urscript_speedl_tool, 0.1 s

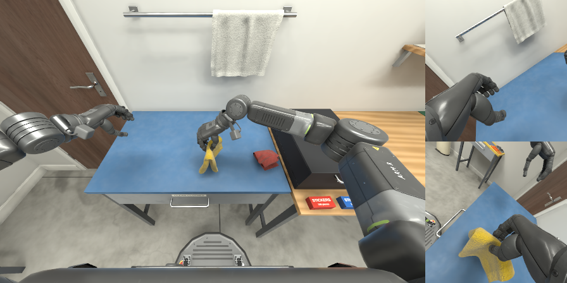R -19 465 369, 0 100 0, -100 0 -1, 7, tips 14 32 125, 21 54 125, 4 52 126, -13 47 122, -27 49 109. L -311 350 382, 24 89 38, -15 42 -90, 46, tips 15 -16 125, 21 -77 126, 4 -78 126, -12 -78 122, -28 -80 110. Base. Head 0 48. Camera 773, 0 75 66, 100 0 0

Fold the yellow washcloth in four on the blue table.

speedl(in_tool([0.000, 0.000, 0.000, 0.00, 0.00, 0.00]), a=5) # right
rq_move(255) # right
set_thumb([0.000, 0.000, 0.000]) # right
set_index([0.000, 0.000, 0.000]) # right
set_middle([0.000, 0.000, 0.000]) # right
set_ring([0.000, 0.000, 0.000]) # right
set_little([0.000, 0.000, 0.000]) # right
speedl(in_tool([0.000, 0.000, 0.000, 0.00, 0.00, 0.00]), a=5) # left
rq_move(132) # left
set_thumb([0.000, 0.000, 0.000]) # left
set_index([0.000, 0.000, 0.000]) # left
set_middle([0.000, 0.000, 0.000]) # left
set_ring([0.000, 0.000, 0.000]) # left
set_little([0.000, 0.000, 0.000]) # left
set_base([0.000, 0.000, 0.00])
set_head([0.00, 0.00])
